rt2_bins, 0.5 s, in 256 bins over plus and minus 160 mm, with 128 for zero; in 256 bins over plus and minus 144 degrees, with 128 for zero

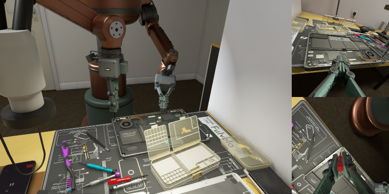R 257 -375 84, 0 0 -100, -25 97 0, 12. L 402 -226 34, 24 -91 -33, -97 -26 0, 0. Camera 570 -888 422, -31 84 -45, 93 36 3

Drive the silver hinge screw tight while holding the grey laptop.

0 127 126 128 128 128 75 255 128 128 128 128 128 128 255
